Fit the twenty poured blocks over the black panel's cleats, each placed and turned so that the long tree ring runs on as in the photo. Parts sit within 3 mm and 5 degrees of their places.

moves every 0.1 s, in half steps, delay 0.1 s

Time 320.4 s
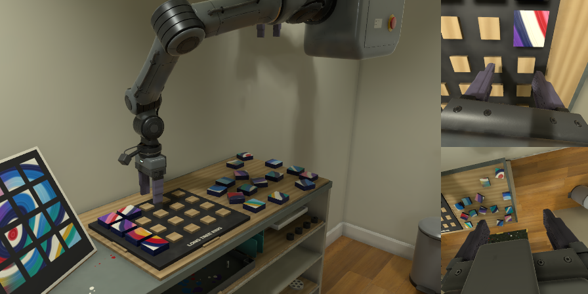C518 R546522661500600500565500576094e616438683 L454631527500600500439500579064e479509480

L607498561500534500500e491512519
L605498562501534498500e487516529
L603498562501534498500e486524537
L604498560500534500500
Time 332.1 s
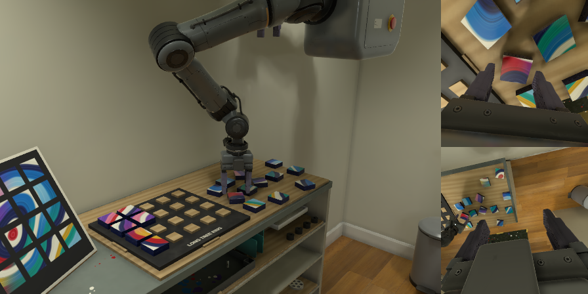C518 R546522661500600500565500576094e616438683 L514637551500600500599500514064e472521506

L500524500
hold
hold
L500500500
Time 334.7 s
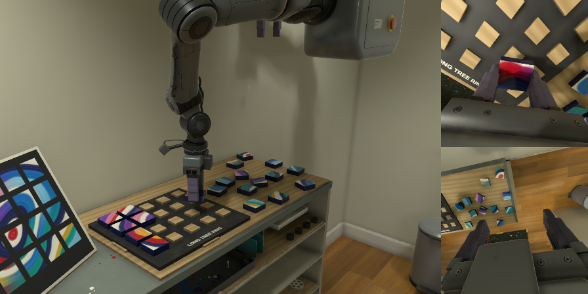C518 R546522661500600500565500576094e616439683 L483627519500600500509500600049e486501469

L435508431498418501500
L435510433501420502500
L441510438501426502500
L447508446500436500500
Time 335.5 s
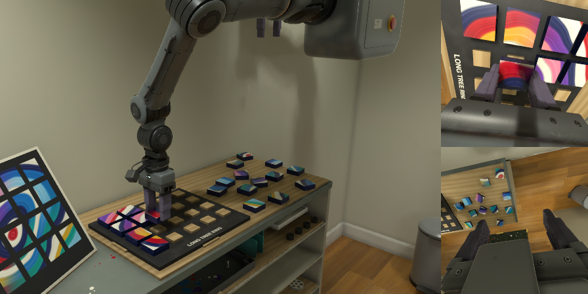C518 R546522661500600500565500576094e616438683 L461630496500600500425500566049e490499464

hold
hold
L502520501
L502538501
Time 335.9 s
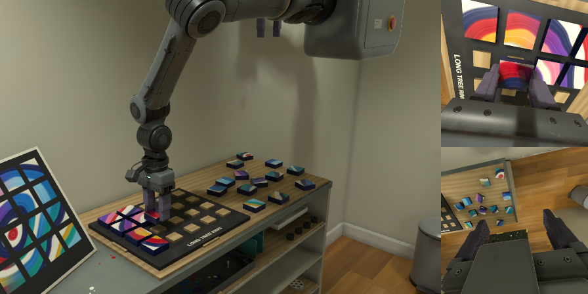C518 R546522661500600500565500576094e616438683 L461630496500600500424500565049e490499464

L502538501
L500526500
L499518498
L500512500
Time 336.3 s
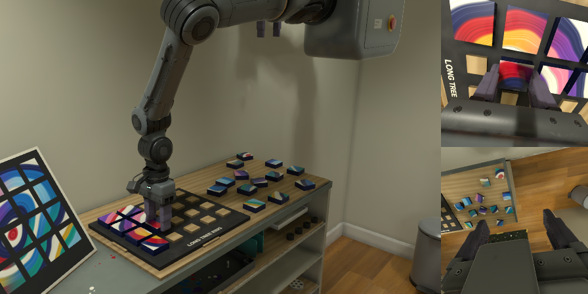C518 R546522661500600500565500576094e616438683 L461637496500600500424500565049e487503468

L500506500
hold
hold
L500500500500500500510
L500500500500500500505
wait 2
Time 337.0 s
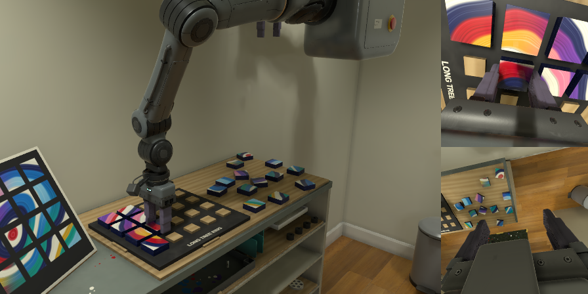C518 R546522661500600500565500576094e616438683 L461639496500600500424500565049e486504469

hold
hold
L500494500
L500484500
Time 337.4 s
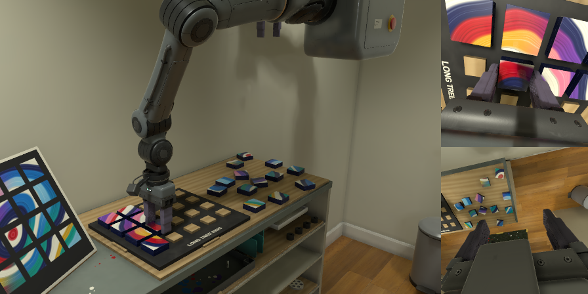C518 R546522661500600500565500576094e616438683 L461639496500600500424500565054e486504469

L499474498
L499464498
L503468512500500500510
L510484528
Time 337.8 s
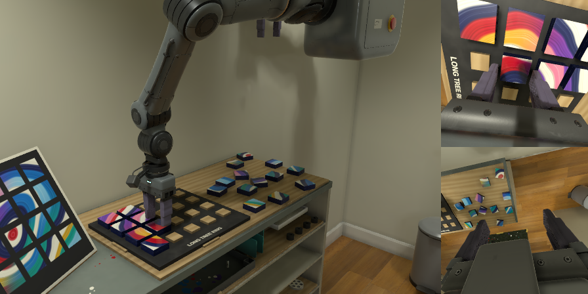C518 R546522661500600500565500576094e616439683 L461633496500600500424500565054e488500466

L522494554
L532496576
L537496595e470514535
L544496610e462520550
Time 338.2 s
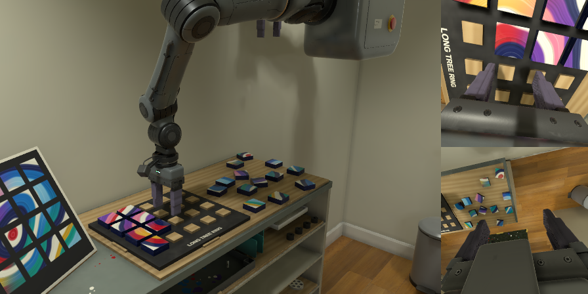C518 R546522660500600500565500576094e616438683 L467631509500600500424500565064e487501467

L545494616e460522557
L549498615e459528568
L547498616e458530578
L548498617
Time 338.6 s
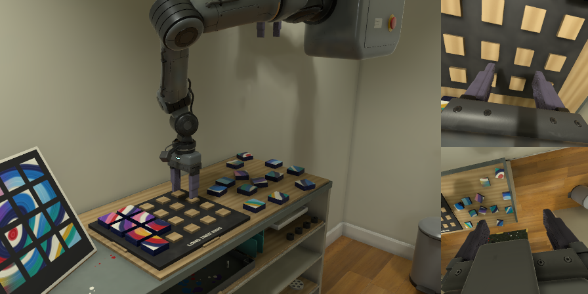C518 R546522660500600500565500576094e616438683 L477630535500600500424500565064e478506480

L548498617500498500500
L548500617
L547504616
L547504614e486532614
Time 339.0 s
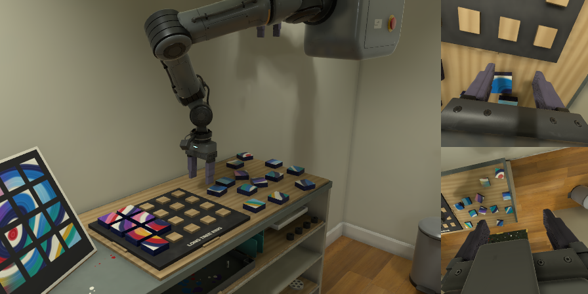C518 R546522661500600500565500576094e616438682 L487630561499600500424500565064e471514501

L547504616e495530616
L547506616e506530617
L550508617e517532618
L548508617502498499500e524526616
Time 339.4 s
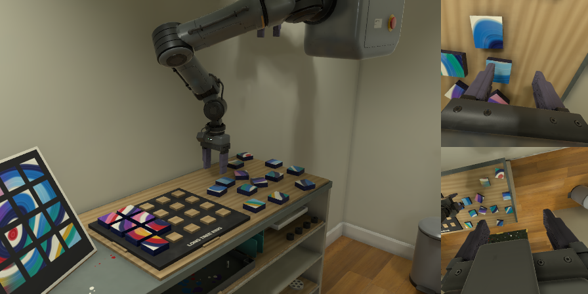C518 R546522661500600500565500576094e616438683 L498631586500600500424500565064e470521527

L547510616
L545510616500500500500
L545510610
L541510603
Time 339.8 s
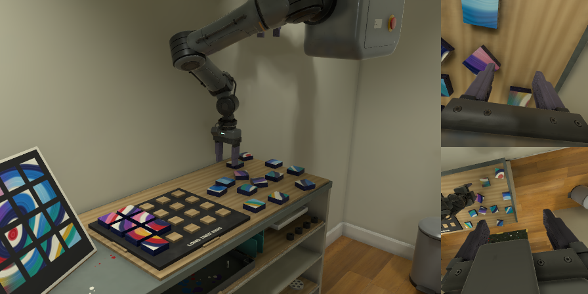C518 R546522660500600500565500576094e616438683 L507633609500600500423500564064e477527552

L533508580
L522504556
L511502532
hold
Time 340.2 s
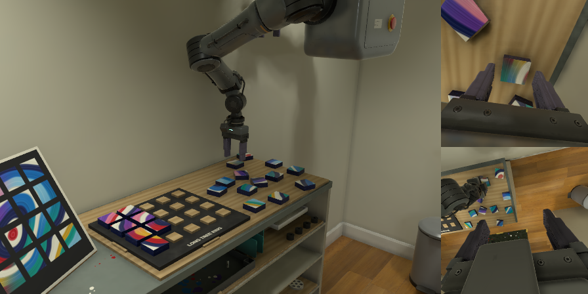C518 R546522661500600500565500576094e616438683 L515635627500600500423500564064e488530568

hold
hold
hold
L500518500
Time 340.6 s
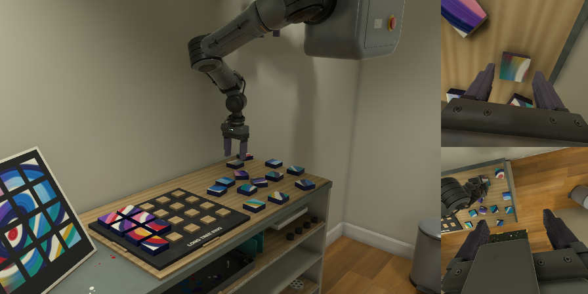C518 R546522661500600500565500576094e616438683 L515635629500600500423500564064e489531569

L499536498e512512505
L501534498e512510505
L500522500
L501512502
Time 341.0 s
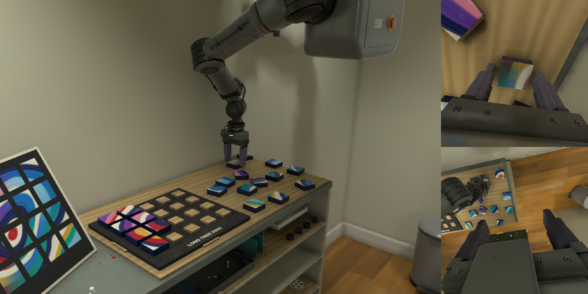C518 R546522661500600500565500576094e616438683 L515640628500600500423500564064e491533570

hold
hold
L498500499500500500476
hold
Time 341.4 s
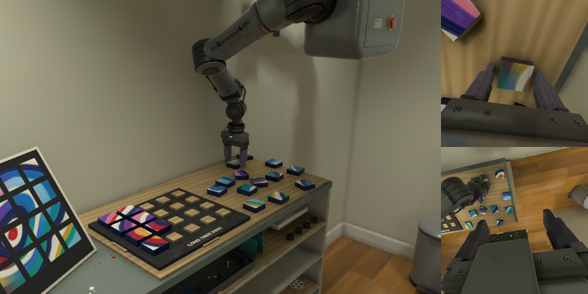C518 R546522661500600500565500576094e616438683 L515642629500600500423500564064e492533571

L500500500
hold
hold
hold
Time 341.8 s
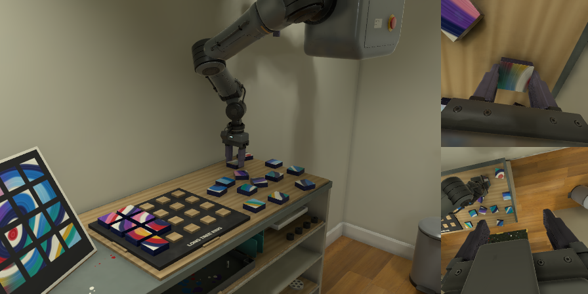C518 R546522661500600500565500576094e616438683 L515642628500600500423500564049e492533570

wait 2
L500476500
L499454498
L493458481
L489476460
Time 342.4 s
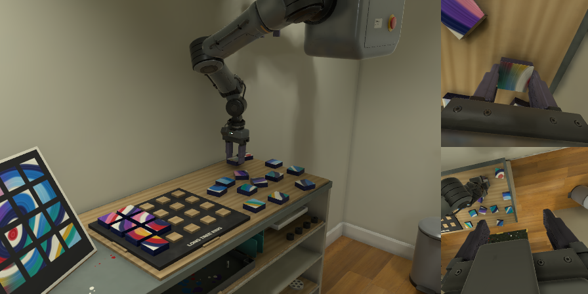C518 R546522661500600500565500576094e616438683 L515637628500600500423500564049e489531570

L482480435
L475478418
L469478399e446476411
L469482388e450474402
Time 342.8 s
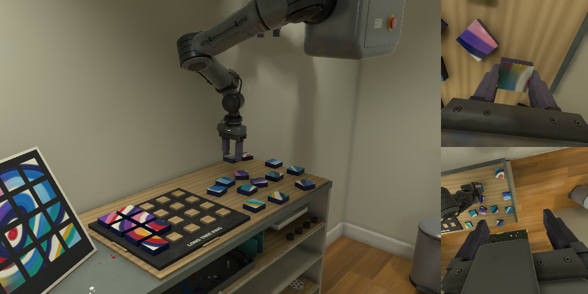C518 R546522661500600500565500576094e616438683 L511631615500600500423500564049e480528557

L467484384e459476393
L466488387e469476390
L466492387e477474388
L467494384e486474383
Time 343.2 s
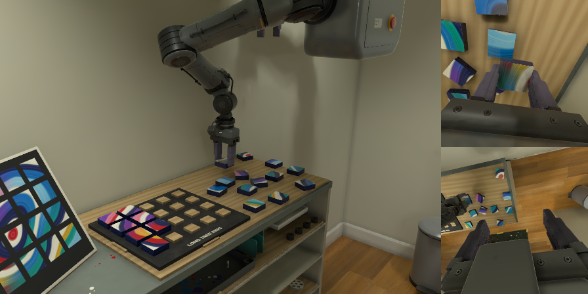C518 R546522661500600500565500576094e616438683 L504628590500600500423500564049e471522534

L467494385e495472381
L466498385e504468382
L466500387
L468500386
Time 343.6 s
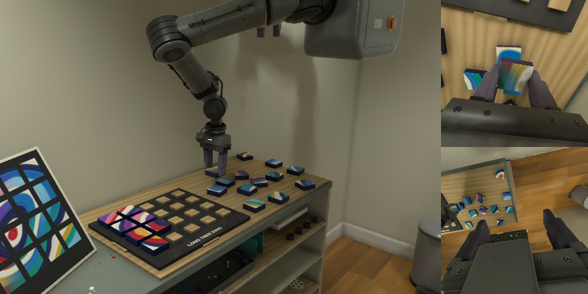C518 R546522661500600500565500576094e616438683 L496627565500600500423500564049e470516508

L468500386
L466502387500502500500
L466504385
L467506385
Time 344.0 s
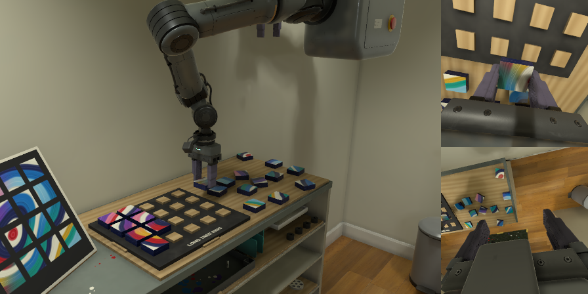C518 R546522661500600500565500576094e616438683 L490627543500600500424500564049e477508483

L467506385
L466506387
L466506387
L466506387
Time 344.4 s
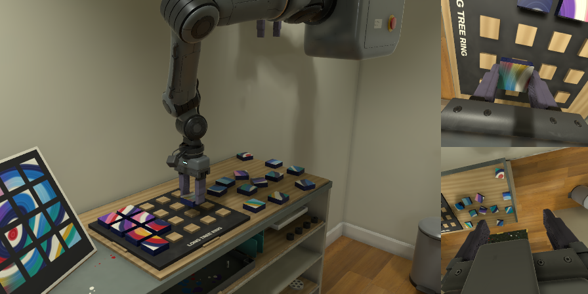C518 R546522661500600500565500576094e616438683 L481628514500600500424500565049e488500466

L469506397
L472506408
L479506433
L488504456
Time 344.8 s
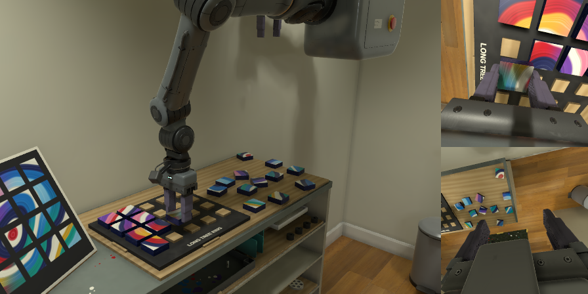C518 R546522661500600500565500576094e616438683 L475629491500600500424500565049e495495459

L495502481
L498500494
hold
hold
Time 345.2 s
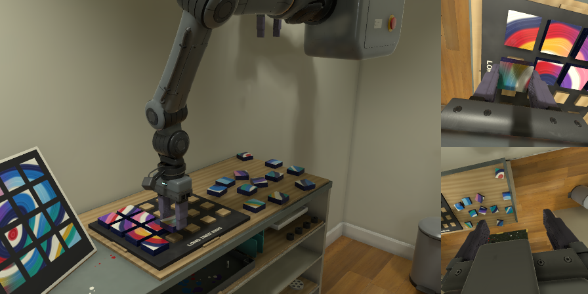C518 R546522661500600500565500576094e616438683 L473630485500600500424500565049e496494458

L500520500500502500500
L500538500
L502536499
L500524500
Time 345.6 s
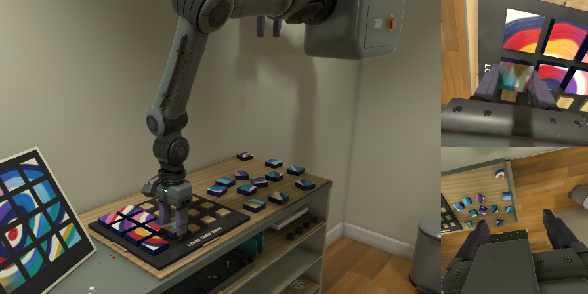C518 R546522661500600500565500576094e616438683 L473634485500600500425500566049e494496460

L500518500
L500514500
hold
hold
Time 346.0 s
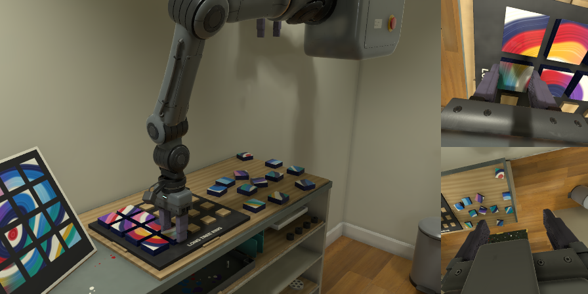C518 R546522661500600500565500576094e616438683 L473639485500600500425500566049e491499463

hold
L500500500500500500510
L500500500500500500505
hold
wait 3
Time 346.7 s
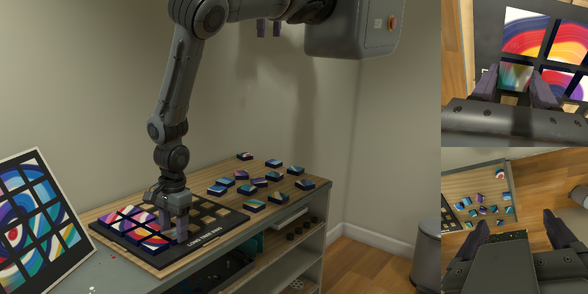C518 R546522661500600500565500576094e616438683 L473639485500600500424500566059e491499463

hold
hold
L500494500
L500484500
L500474500
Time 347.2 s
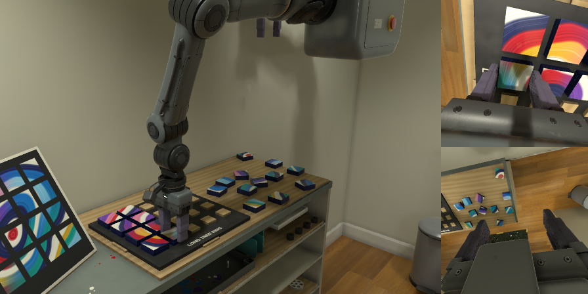C518 R546522661500600500565500576094e616438683 L473638485500600500424500566054e492499462

L500464500
L503468510500506500510
L510484526500516500500
L521494552500528500500
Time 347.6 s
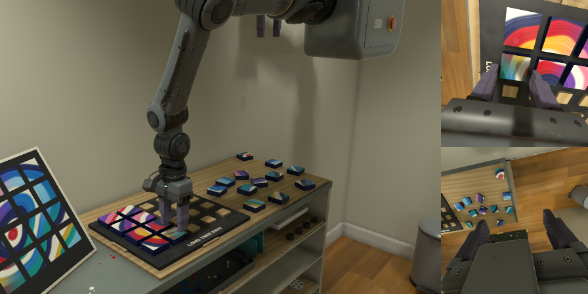C518 R546522660500600500565500576094e616438683 L473631486500600500427500568054e495495459

L531496574500542500500
L538496591500552500500
L542496605500560500500
L544496612499562498500
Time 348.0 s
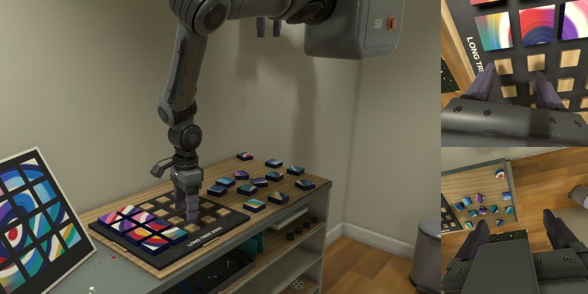C518 R546522660500600500565500576094e616438683 L481630504500600500454500589064e492497462

L544496612500562500500e457538554
L546498612500564500500e450536566
L546498612500564500500
L546500612500562500500
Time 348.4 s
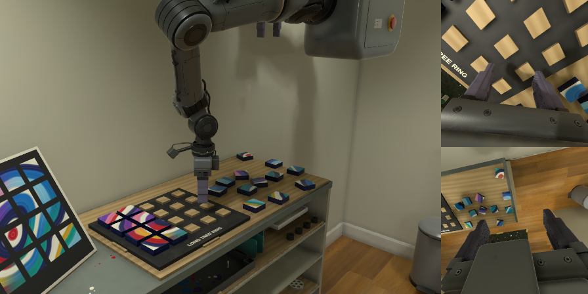C518 R546522661500600500565500576094e616438683 L491630528500600500502500600064e483505473

L546502612500562500500
L546504612499564498500
L545506614499564498500e466540624
L544508612500562500500e477536631
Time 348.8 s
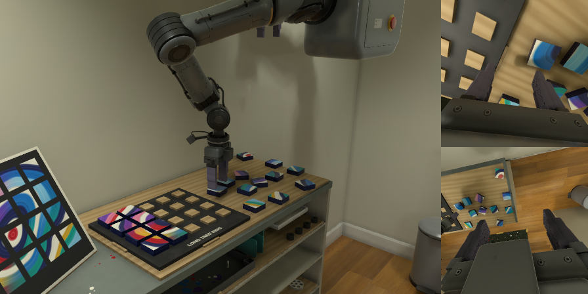C518 R546522660500600500565500576094e616438683 L501630553500600500549500587064e473516495

L545510610500562500500e489534632
L547510609500564500500e500530633
L546510612500564500500e512524632
L542512606500560500500e520518623
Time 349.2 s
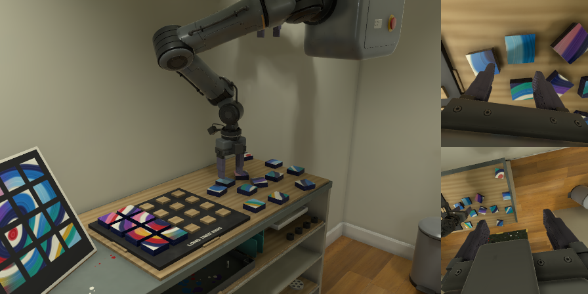C518 R546522661500600500565500576094e616438683 L511632578500600500584500554064e470523525

L540512599500554500500
L532508576500544500500
L522504556502530499500
L511504530502518499500
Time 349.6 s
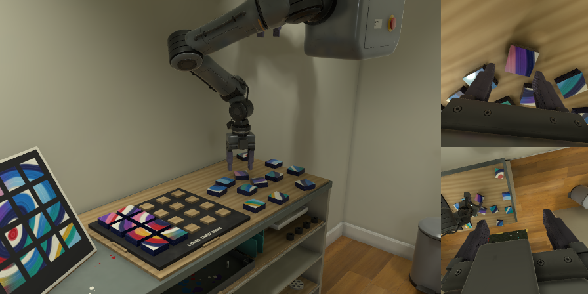C518 R546522661500600500565500576094e616438682 L519634596500600500598500521064e476527549

L505502511
L501500502500500500500
hold
hold
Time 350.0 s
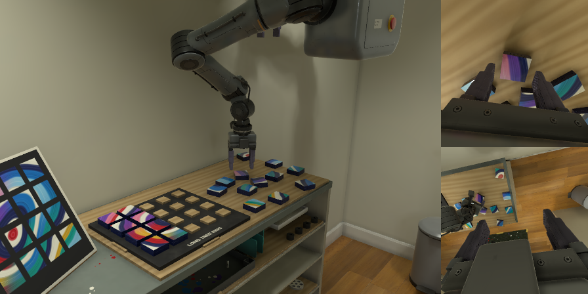C518 R546522661500600500565500576094e616438683 L520635600500600500599500513064e477527553

L499518498
L499534498
L499534498
L500524500
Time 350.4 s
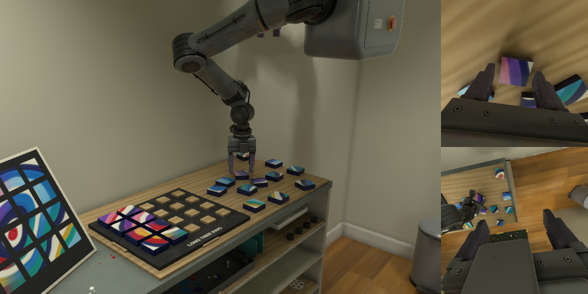C518 R546522661500600500565500576094e616438683 L520640600500600500599500514064e479529553

hold
L500502500
L498500501500500500476
hold
L500500500
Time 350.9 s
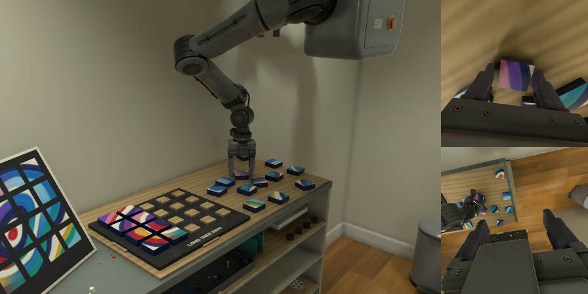C518 R546522661500600500565500576094e616438683 L520642600500600500599500513064e479531553

hold
hold
hold
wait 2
L500476500
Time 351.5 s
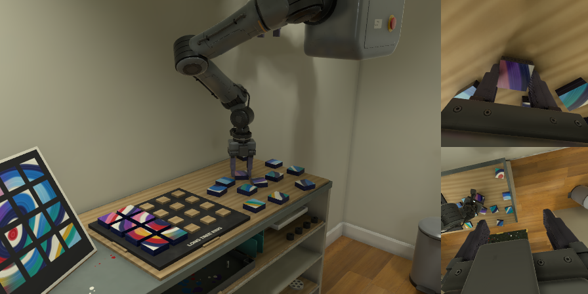C518 R546522661500600500565500576094e616438683 L520642600500600500599500513049e480531553

L498454499500496500500
L484456486500486500500
L470470469500474500500
L450474450500456500500
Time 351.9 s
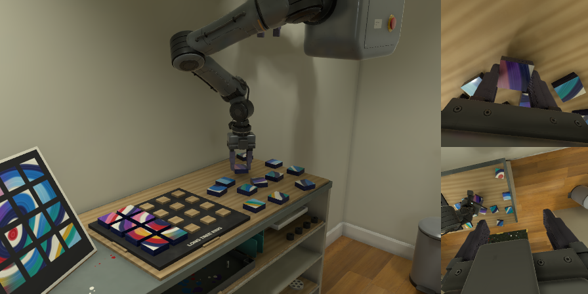C518 R546522661500600500565500576094e616438683 L519635599500600500598500518049e477527551

L433472434500440500500
L420474421500428500500e472468394
L413480414499422498500
L411488413499420498500
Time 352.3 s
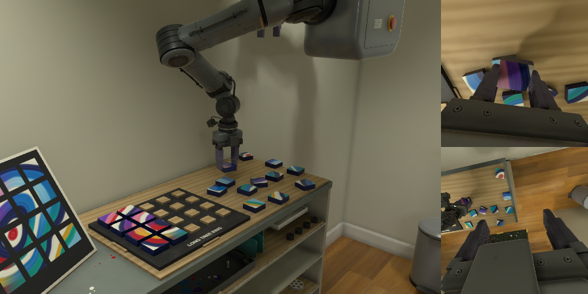C518 R546522661500600500565500576094e616438683 L507629587500600501586500552049e470522531

L413492412498420501500
L410496411498420501500
L410500411500420500500
L410502411500418500500
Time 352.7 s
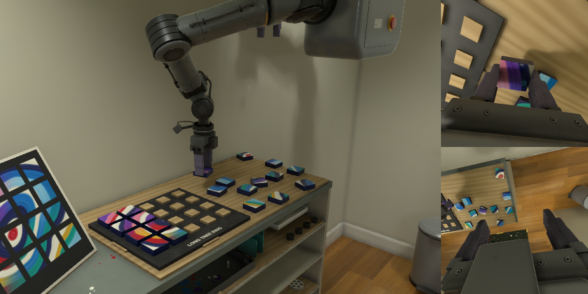C518 R546522661500600500565500576094e616438683 L485627566500600500532500595049e470516506

L410504411501418502500e518472431
L409508413501420502500
L409510413500422500500
L419510419500428500500
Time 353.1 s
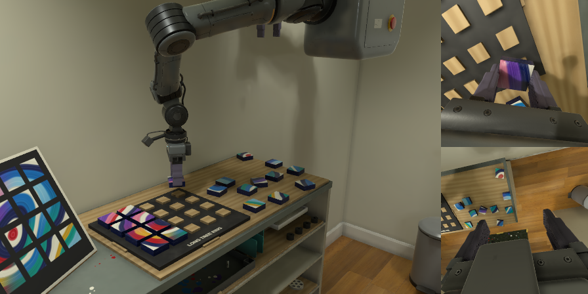C518 R546522661500600500565500576094e616438683 L465628546500600500470500595049e474510489

L428508429500436500500
L448508448500452500500
L466506466499468502500
L484502486499484502500
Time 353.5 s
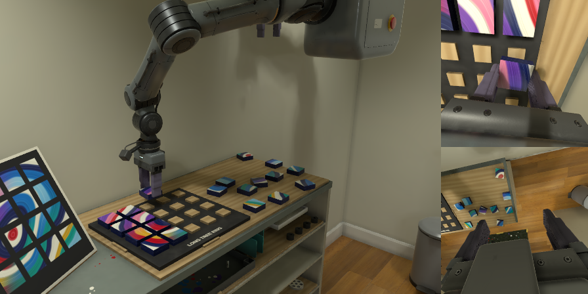C518 R546522660500600500565500576094e616438683 L450629531500600500431500573049e477509484

L495500497500496500500
L500500500
hold
L500502500
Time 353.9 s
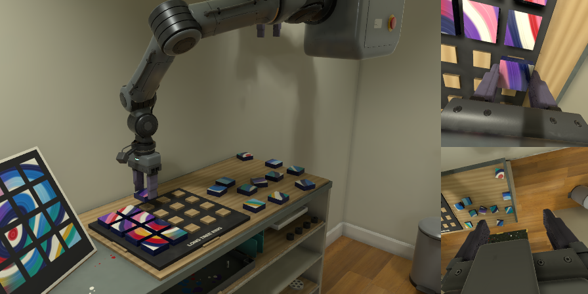C518 R546522661500600500565500576094e616438683 L447630528500600500424500565049e477509483

L501518502
L502536501
L502536501
L500526500
